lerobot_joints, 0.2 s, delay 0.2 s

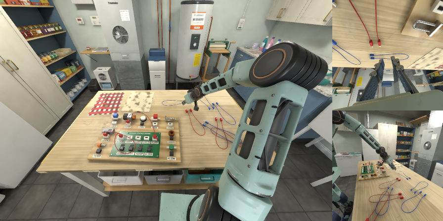R joints 28 38 34 104 -39 8 1, 687 30 142, 60 18 -78, -44 89 -13, 26. Torso joints 416. Base. Camera 3 140 678, 73 5 -68, 6 -100 0
{"j1.pos": 28.2, "j2.pos": 38.0, "j3.pos": 33.9, "j4.pos": 103.7, "j5.pos": -39.4, "j6.pos": 8.5, "j7.pos": 1.3, "grip.pos": 19, "t1.pos": 416.0, "forward.pos": 0.0, "left.pos": 0.0, "turn_left.pos": 0.0}

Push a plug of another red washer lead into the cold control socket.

{"j1.pos": 28.3, "j2.pos": 45.3, "j3.pos": 29.1, "j4.pos": 102.0, "j5.pos": -36.2, "j6.pos": -0.4, "j7.pos": 4.8, "grip.pos": 19, "t1.pos": 416.0, "forward.pos": 0.0, "left.pos": 0.1, "turn_left.pos": 0.0}
